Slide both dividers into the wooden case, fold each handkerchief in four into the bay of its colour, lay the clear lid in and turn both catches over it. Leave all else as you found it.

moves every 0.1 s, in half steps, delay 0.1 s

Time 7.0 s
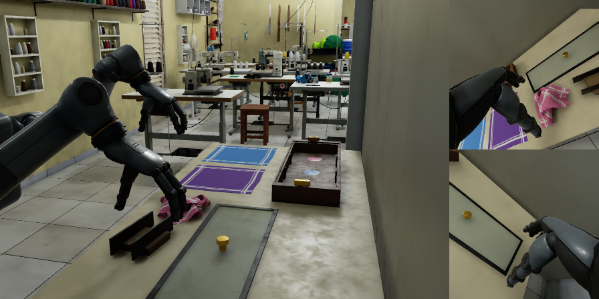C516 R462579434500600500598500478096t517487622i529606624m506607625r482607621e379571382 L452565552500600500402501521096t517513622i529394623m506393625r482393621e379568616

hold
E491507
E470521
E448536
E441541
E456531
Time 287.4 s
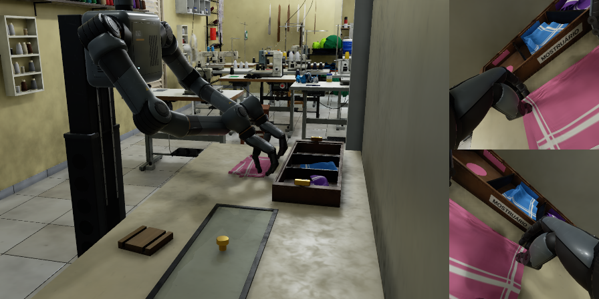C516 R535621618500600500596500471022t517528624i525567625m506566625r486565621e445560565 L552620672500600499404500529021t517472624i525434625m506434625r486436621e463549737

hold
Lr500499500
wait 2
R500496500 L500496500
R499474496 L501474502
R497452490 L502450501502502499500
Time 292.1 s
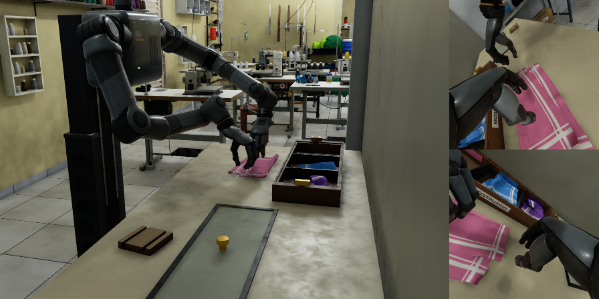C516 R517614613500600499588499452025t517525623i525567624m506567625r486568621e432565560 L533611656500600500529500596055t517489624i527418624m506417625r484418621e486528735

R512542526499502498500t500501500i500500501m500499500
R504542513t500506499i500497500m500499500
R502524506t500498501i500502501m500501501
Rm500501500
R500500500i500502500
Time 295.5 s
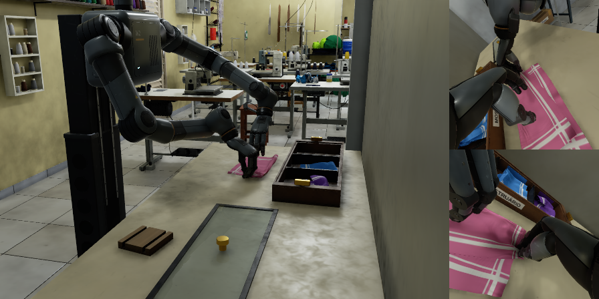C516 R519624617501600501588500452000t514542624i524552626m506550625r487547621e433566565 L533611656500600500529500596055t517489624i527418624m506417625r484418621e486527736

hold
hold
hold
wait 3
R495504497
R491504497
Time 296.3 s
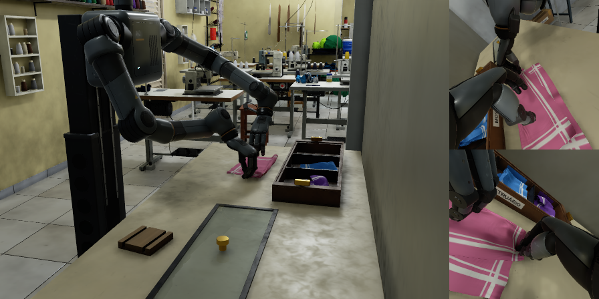C516 R519624617501600500588500452000t514544624i524549624m506552625r487547621e433566565 L533611656500600500529500596055t517489624i527418624m506417625r484418621e486527736

R487504498
R483504499
R480504502
R480504504
R481502506
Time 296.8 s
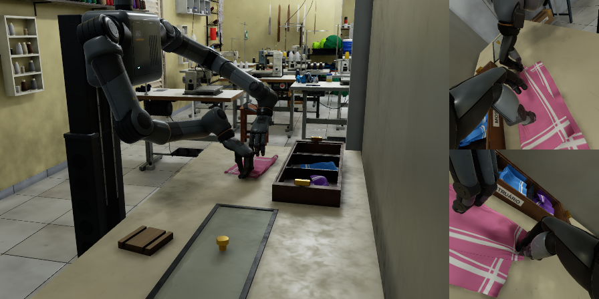C516 R515624617501600500588499452000t514544624i524549624m506552625r487547621e430567564 L533610656500600500529500596055t517489624i527418624m506417625r484418621e486527736

R479504506
R479504506
R483504505
hold
hold
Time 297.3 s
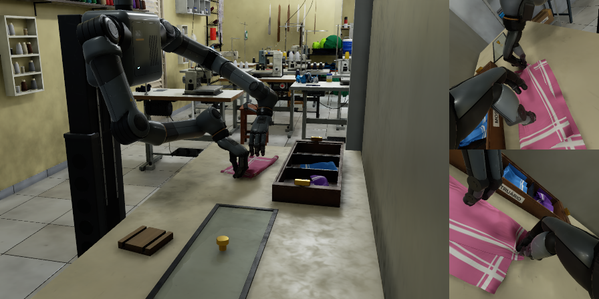C516 R511624619501600500588499452000t514544624i524549624m506552625r487547621e428568564 L533610656500600500529500596055t517489624i527418624m506417625r484418621e486527735

hold
R498492499t505518493i499490496m500493497r500501500 L508498512
R498484499t504508496i500497498m500498498r500504500 L513498523
R498482501500504500500t503497499i500505500m500503499r499508500 L514498525
R495486504500510500500t503498500i500503500m500500499r500504500 L513498521
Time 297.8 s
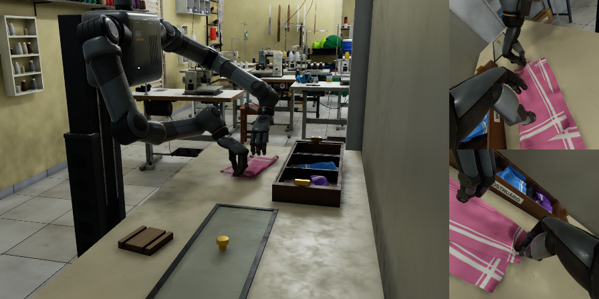C516 R511621619500600500587500451000t514542623i524549624m506552624r487551621e428568564 L535610660500600500529500596055t517489624i527418624m506417625r484418621e486527736

R492492507500514500500t503494500i501509500m500505500r499507500 L512498519
R490498507498518501500t503490500i501514500m500509500r499508499 L511498517
R490500507498520501500t502486500i502516501m500513500r499513500 L511496517
R490502507500520500500t500483500i502517500m500517500r499515500 L510496518
R488502508500520500500t500483500i502517500m500515500r499517500 L510498518
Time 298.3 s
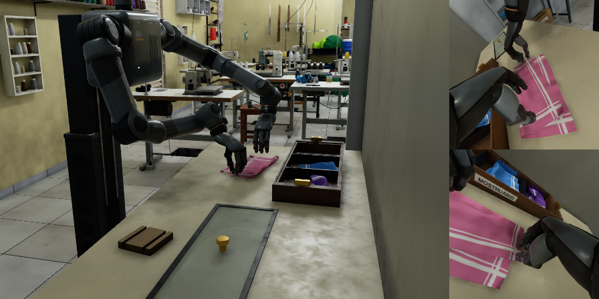C516 R508621621500600500576500435028t517524624i525569625m506569624r485569621e427569570 L538609665500600500529500596055t517489624i527418624m506417625r484418621e486526737

R488500508500520500500m500512500r499511500 L510498518
R487500506501520502500t500494500r499507500 L510496518
R488500508501522502500e502502522 L511498516
R488502508500522500500 L511498516
R488502508498520501500 L511496517
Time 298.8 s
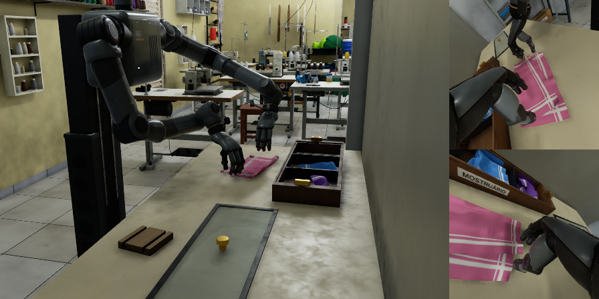C516 R505621623500600500563500423046t517515623i526578625m506578624r485578621e426570577 L541609670500600500529500596055t517489624i527418624m506417625r484418621e485525738

R488500508498520501500 L510496518
R488500508500520500500 L509498516
R490500507500516500500 L508498514
R493502504501512502500 L505498511
hold
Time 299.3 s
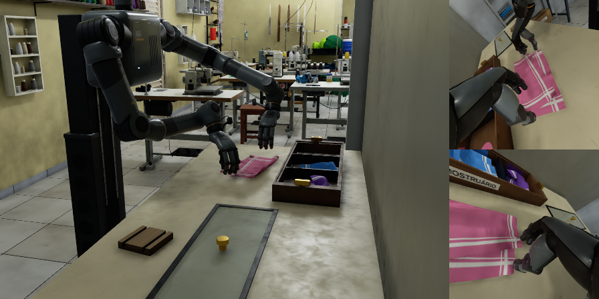C516 R502621625500600500550500413046t517515624i526578625m506578624r485578621e426571584 L543608674500600500529500596055t517489624i527418624m506417625r484418621e485525738

R498500499500502500500
hold
R500500500
hold
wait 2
R501506504497500505500
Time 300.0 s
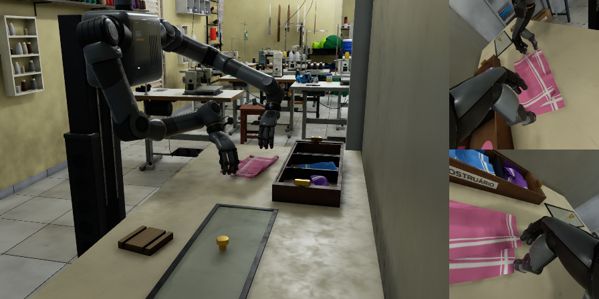C516 R502621625500600500549500413046t517515624i526578625m506578624r485578621e426571584 L543608674500600500529500596055t517489624i527418624m506417625r484418621e485525738

R502512508494500508500
R502512506
R501508502499500502500
R500504500
R500504500
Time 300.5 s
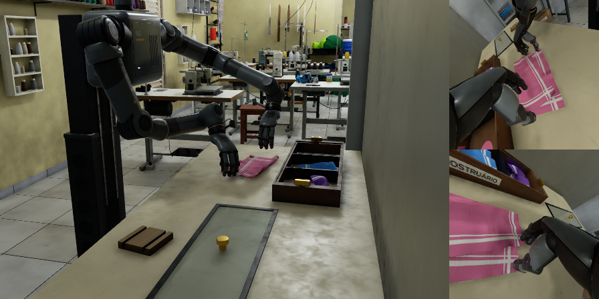C516 R502623626495600497549500413046t517515624i526578625m506578624r485578621e428570587 L543608674500600500529500596055t517489624i527418624m506417625r484418621e485525738

R500504500
R500506500
hold
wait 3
R498504501500500500500
hold
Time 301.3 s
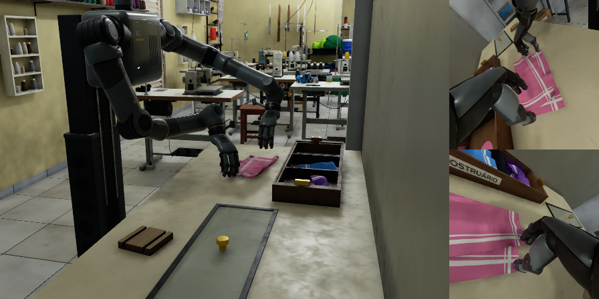C516 R502624626496600497549499413046t517515624i526578625m506578624r485578621e428570587 L543608674500600500529500596055t517489624i527418624m506417625r484418621e485525738

hold
R499504498
hold
Rt501500500
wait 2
R498504501t500501500r500496500
R496506501500504500500t500508499i500496500m500498500r500495500
R495506504500508500500t501515498i499492499m500496500
R493504504501510502500t501519496i499489498m500495499r500497500
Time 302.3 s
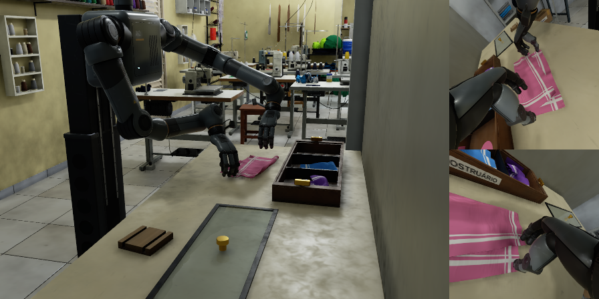C516 R502624626497600497547499412042t517519623i526577625m506577624r485574621e427570588 L543608674500600500529500596055t517489624i527418624m506417625r484418621e485525738

R493504504499510502500t501515497i499490498m500495499r500496500
R495504504500510500500t501510498i499492499m500494499r500495500
R495504506500508500500t501506499i500494500m500495500r500495500e507498502
R493504504500508500500t500505500i500495500m500495500r500496500e517496495
R495504504501508502500t500504500i500495500m500496500r500496500e519494492
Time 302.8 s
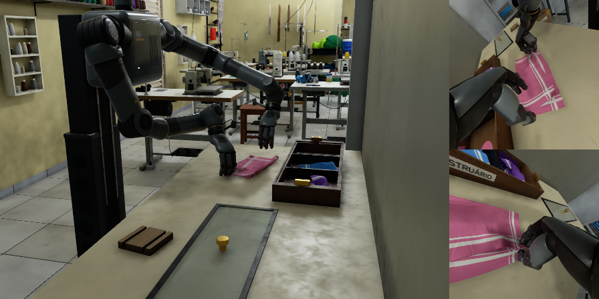C516 R500624627496600497539498408012t518538620i525564623m506569623r486568621e429570589 L543608674500600500529500596055t517489624i527418624m506417625r484418621e485525738

R495504506501508502500t500505499i500495499m500495499r500496500e518494497
R495504506501510502500t500505499i500495500m500495500r500495500
R495504506500510500500m500496500e513494500
R495504506500506500500t500504499i500496500m500497500r500496500
Rt501505499i500495499m500497500r500496500
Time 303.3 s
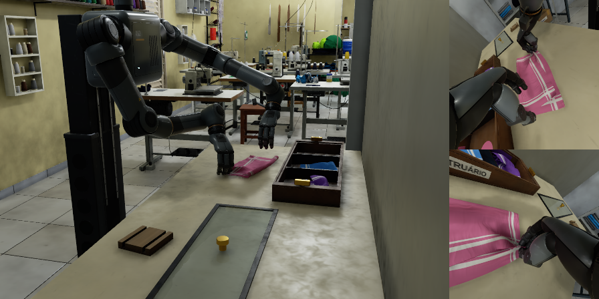C516 R499624629496600497531498405001t518543620i525559623m506562623r486561621e433568589 L543608674500600500529500596055t517489624i527418624m506417625r484418621e485525738

Rm500497500
Rr500497500
Rt500501500i500497499m500499500
Rt500498501i500498500r500498500
Rt500496502i500499501m500501501
R499502498i500500501r500500501
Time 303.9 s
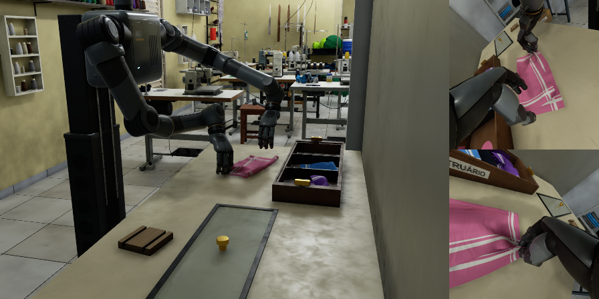C516 R499624629496600497531498405001t517541621i525558623m506560623r487557621e433568589 L543608674500600500529500596055t517489624i527418624m506417625r484418621e485525738

R500496500t500494502i500502501m500502501r500503500e508498491
R500484500t499491502i500505501m500503501r499506500e514496485
R499464498t499491501i501506500m500504500r499507500e507498489
R500454492500496500500t500492500i501505500m500504500r499506500e487504498 L496500495500502500500
R501454481502488499500t500490500i501509500m500508500r499509500e475510493 L490500488500504500500
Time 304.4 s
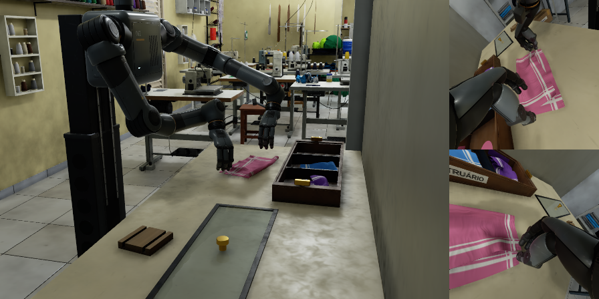C516 R500616628496600497534499406019t517529623i525565624m506565624r486565621e433568587 L543608673500600500530500595055t517489624i527418624m506417625r484418621e485525738

R503462468502480499500t500486500i501513500m500513500r499513500e476512470 L484500480500508500500
R504476457502472499500i501511500 L477502471500510500500e505498496
R506484450501466498500m500507500r499507500 L473502466500510500500
R505488448501464498500 L473502466500510500500
R504488449502464499500 L471504467500512500500
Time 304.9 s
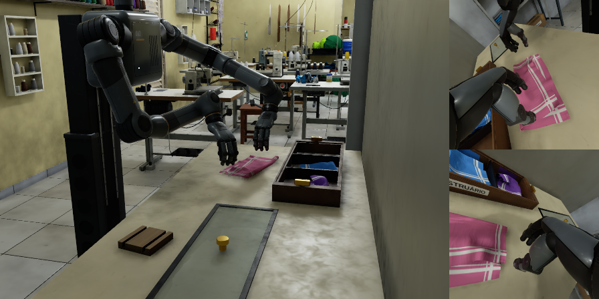C516 R501610616498600498560500420044t517517623i526577624m506577624r485577621e428570572 L536609665500600500539500592055t517489624i527418624m506417625r484418621e486525737

R504488449504464499500 L472504469500512500500
R503488447503464497500 L474506468500510500500
R501488441501464498500e474474414 L476510468500510500500
R498490436501466498500e472468412 L478514469500508500500
R496490432501464498500e464462413 L482520468500506500500
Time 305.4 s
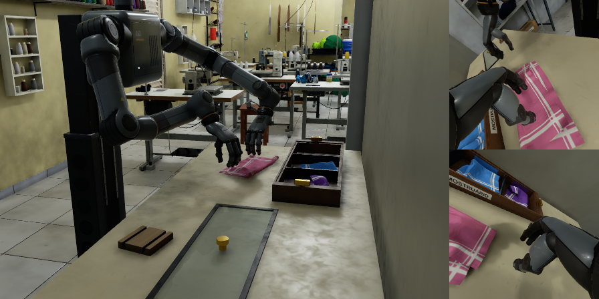C516 R501607602499600500581501442044t517516623i526577624m506577624r485578621e421564549 L530611658500600501547500588055t517489624i527418624m506417625r484418621e487528734

R493492427502464499500e455454413 L485526469500504500500
R489494422500464500500e451442414 L488532472
R487496429500470500500e455442426 L491530478
R488496447500478500500 L493524483
R494496466500486500500 L497514490
